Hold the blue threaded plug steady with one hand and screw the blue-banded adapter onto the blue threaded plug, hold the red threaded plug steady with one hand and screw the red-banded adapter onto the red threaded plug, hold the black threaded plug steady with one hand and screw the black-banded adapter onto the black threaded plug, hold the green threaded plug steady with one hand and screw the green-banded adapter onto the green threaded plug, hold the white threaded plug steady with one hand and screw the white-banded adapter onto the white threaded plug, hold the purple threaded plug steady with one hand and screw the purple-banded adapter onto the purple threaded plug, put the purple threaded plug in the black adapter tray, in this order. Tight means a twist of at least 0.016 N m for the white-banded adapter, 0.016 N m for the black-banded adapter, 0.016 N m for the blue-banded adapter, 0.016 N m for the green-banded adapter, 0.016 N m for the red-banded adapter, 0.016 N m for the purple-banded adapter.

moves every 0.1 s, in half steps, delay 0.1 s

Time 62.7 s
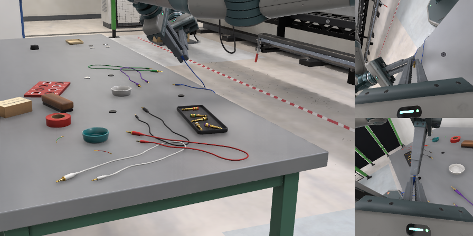C518 R505571614511551415411543514008e581529689 L502565613544574551505554416014e538518523

L502498497438394428500
L502498497435394428500
L502498497435394428500
L504498498436394426500
L504498498438394428500
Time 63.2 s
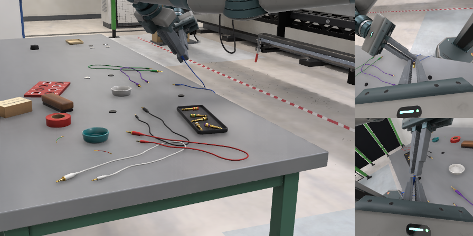C518 R505571614511551415411543514008e581529690 L502565612544574551575500434014e538515522

L504498498438394428500
L502498497437394429500
L504496498435394428500
L504496498435394428500
L503498499438394428500
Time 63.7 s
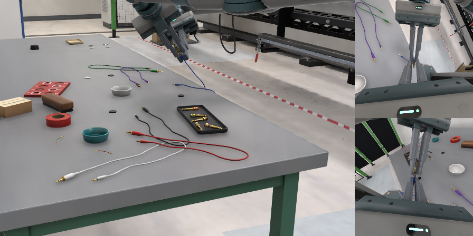C518 R505571614511551415411543514008e581529690 L502565612544574551575438524014e537512522

L503498499438394428500
L502498497437394429500
L504496498435396428500
L504498498435396428500
L503498499436394426500e500480519
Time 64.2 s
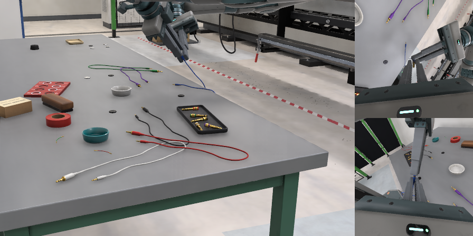C518 R505571614511551415411543514008e581529690 L502566612545574551496445583014e537509522

L501498498437394429500
L502496497437394429500
L504498498437394429500
L504496498436394426500
L504498498436394426500
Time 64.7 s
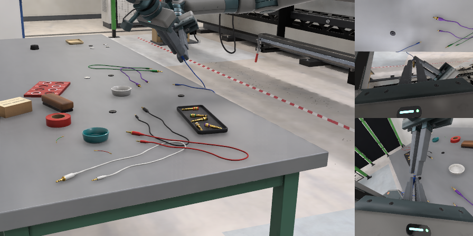C518 R505571614511551415411543514008e581529690 L502566612544574552425498566014e537505522

L504498498436396426500
L504498498435396428500
L504498498435396428500
L501496498439400433500
L502496497457428452500
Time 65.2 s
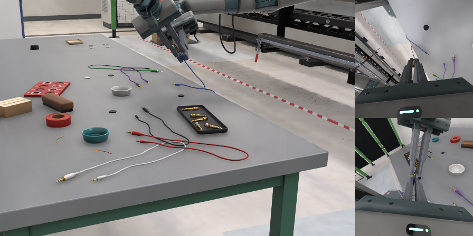C518 R505571614511551415411543514008e581529690 L502565613544574551420558486014e537500523

L504498498477462473500
hold
hold
hold
hold
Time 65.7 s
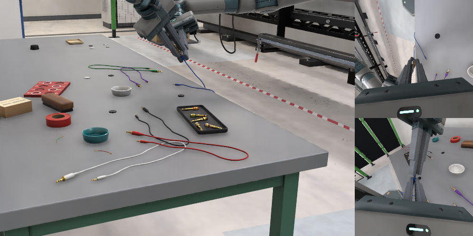C518 R505571614511551415411543514008e581529690 L502566613545574551437566460014e537499524

L504498498499500502494
hold
hold
hold
hold
hold
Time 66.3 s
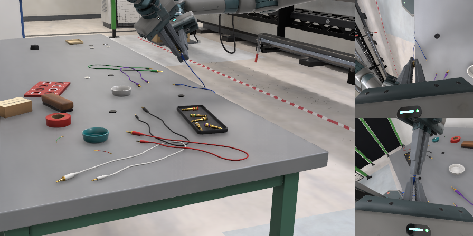C518 R505571614511551415411543514008e581529690 L502566612544574551436566459009e537498524

L504498498513518513500
L504498498533550534500
L504498498552582556500
L504496498561600567500
L504498498563604571500
L504498498565604572500
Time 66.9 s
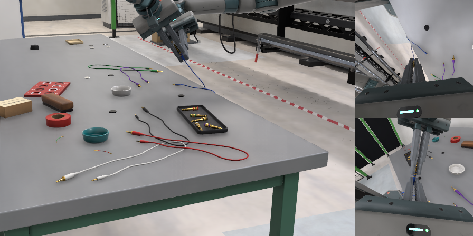C518 R505571614512551415411543514008e581529690 L502566612544574551412545511009e537502523

L504498498565604572500
L504498498565606572500
L502496497564606574500
L503498499564606574500
L503498499565604572500
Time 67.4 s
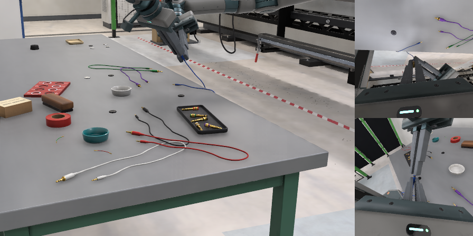C518 R505571614511551415411543514008e581529690 L502566612544574551442480579009e537507522

L503498499565604572500
L504498498565606572500
L502496497565606572500
L502496497565606572500e504512512
L503498499565606572500
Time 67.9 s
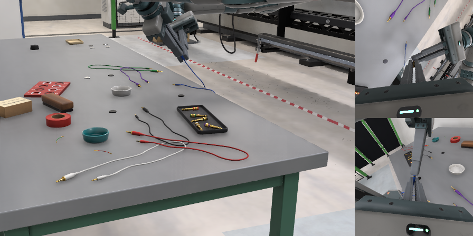C518 R505571614511551415411543514008e581529690 L502566612545574551530434569009e537511522

L503498499565606572500
L503496499565606572500
L504496498565604572500
L504496498565604572500
L504498498565606572500
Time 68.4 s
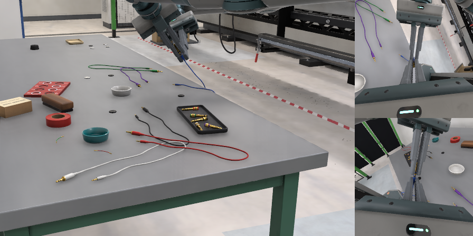C518 R505571615511551415411543514008e581529690 L502566613545574550586449499009e537513523

L504498498565606572500
L503498499565606572500
L503496499565606572500
L504496498565606572500
L504496498565606572500
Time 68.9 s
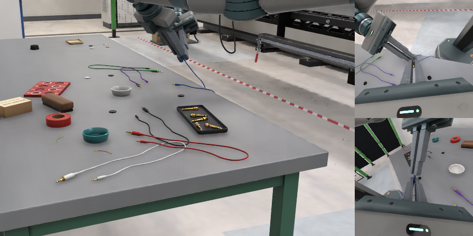C518 R505571614511551415411543514008e581529690 L502566612544574551559519421009e538517523

L504496498565606572500
L504496498565606572500
L504498498554588560500
L504498498533554537500
hold
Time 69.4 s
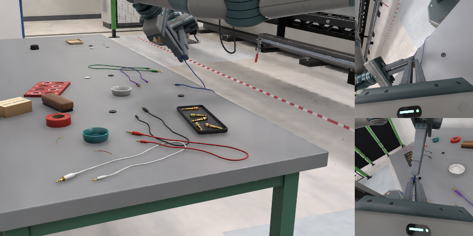C518 R505571614512551415411543514008e581529690 L502566612544574551482563425009e538519523

L504496498504506505500
hold
hold
L502496497479466477506
L502496497459432454500
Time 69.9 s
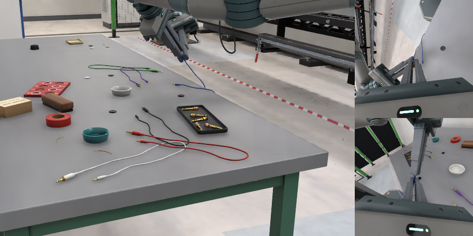C518 R505571614512551415411543514008e581529690 L502566612544574551469566431009e538519523

L502498497442404433500
L504498498437396429500
L504500498436394426500
L503498499435394428500
L501498498437394429500e499482509
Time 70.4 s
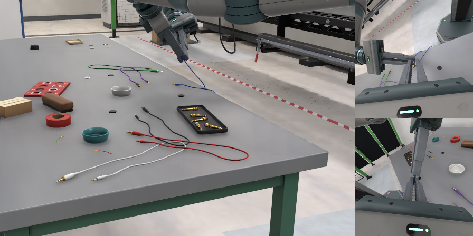C518 R505571614511551415411543514008e581529690 L502566612544574551549527417015e538517523

L503496499437394429500
L502498497437394429500
L505498496436394426500
L502498497436394426500
L503496499438394428500
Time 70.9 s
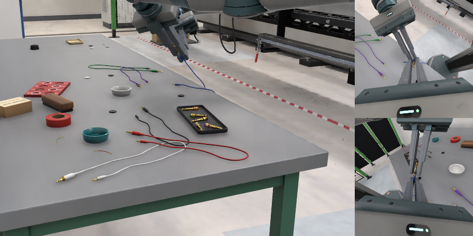C518 R505571614511551415411543514008e581529690 L502566612545574551589460479015e537514523

L503498499437394429500
L504498498435394428500
L504498498435394428500
L502498497435394428500
L504496498437394429500
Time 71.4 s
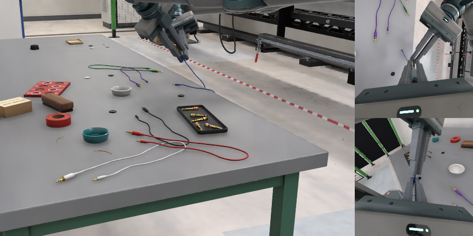C518 R505571614511551415411543514008e581529690 L502566612545573551549432555015e537511522

L504498498437394429500
L504498498437394429500
L504498498436394426500e500478514
L504496498436394426500
L503498499436394426500
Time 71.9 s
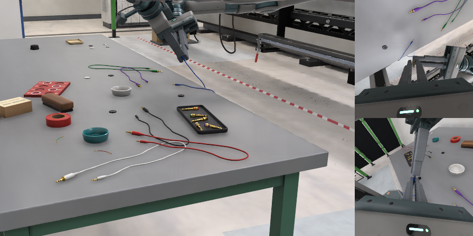C518 R505571614511551415411543514008e581529690 L502566612544574551460465585015e537507521

L503496499437396429500
L504498498437396429500
L502496497435396428500
L502498497436394426500
L501498498436394426500
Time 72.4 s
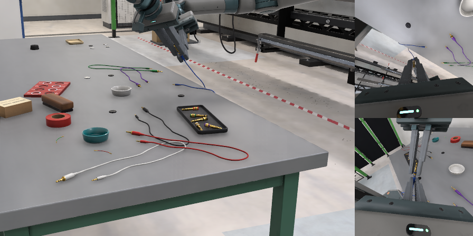C518 R505571614511551415411543514008e581530690 L502566612544574551410532530015e537502522

L502498497440400431500
L504498498455428451500
hold
hold
hold
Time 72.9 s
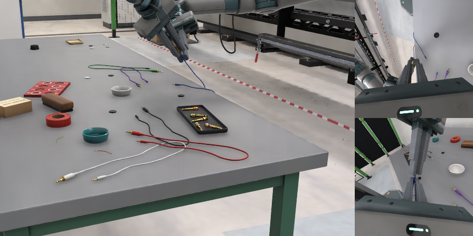C518 R505571614511551415411543514008e581530690 L502565613544574551436566461015e537498524

hold
L504498498500500500494
hold
hold
hold
L504498498505506503500
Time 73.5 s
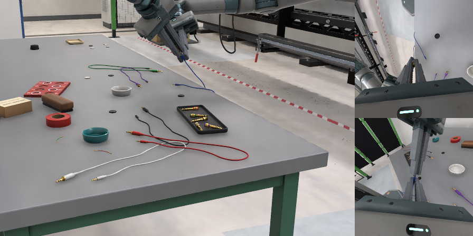C518 R505571614512551415411543514008e581530690 L502566612544574551437566459009e537498524

L504498498522534524500
L504498498541568546500
L504498498556594564500
L504498498562602570500
L504498498563604571500
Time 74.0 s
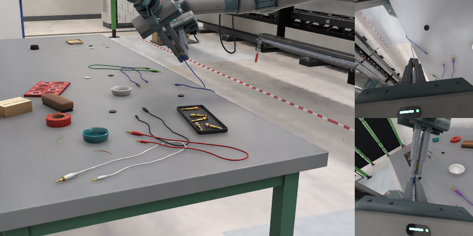C518 R505571614512551415411543514008e581530690 L502565613544574551412545511009e537501523

L504498498565606572500
L504498498565606572500
L504498498565606572500
L503498499565604572500
L504498498565606572500
